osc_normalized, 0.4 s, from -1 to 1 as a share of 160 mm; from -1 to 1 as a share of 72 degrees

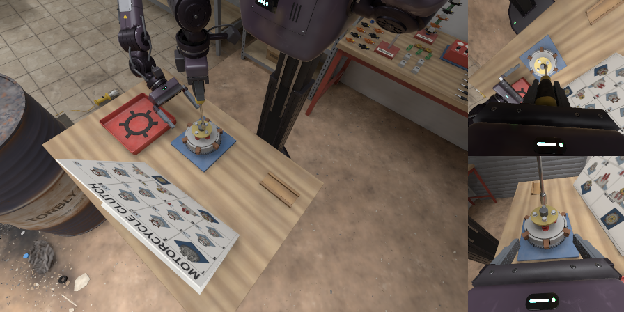R 341 -178 937, 0 84 -54, 100 0 0, 110. L 341 -75 1122, 1 -1 -100, 64 77 0, 29. Base. Camera 611 255 1539, -38 -28 -88, -65 76 4

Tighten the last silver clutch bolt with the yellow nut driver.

[-0.002, -0.002, 0.000, 0.000, 0.000, 0.000, -0.99, -0.007, -0.156, 0.000, -0.004, 0.005, 0.701, 1.00, 0.000, 0.000, 0.000]
